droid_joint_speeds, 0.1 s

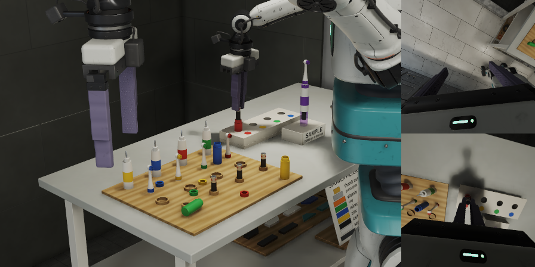R joints 91 82 -112 84 -90 66 -147, 402 -572 118, 5 -4 -100, -52 -86 1, 13. L joints -33 129 32 83 123 -87 13, 471 422 392, 0 0 -100, 0 -100 0, 128. Torso joints 389. Base. Camera 178 1340 769, 16 -92 -36, -99 -17 -2

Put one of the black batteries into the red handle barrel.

[-0.05, -0.05, -0.05, -0.06, 0.03, -0.09, -0.01, 1.00, 0.00, 0.00, 0.00, 0.01, 0.00, 0.01, 0.00, 0.00, 0.003, 0.000, 0.000, 0.00]
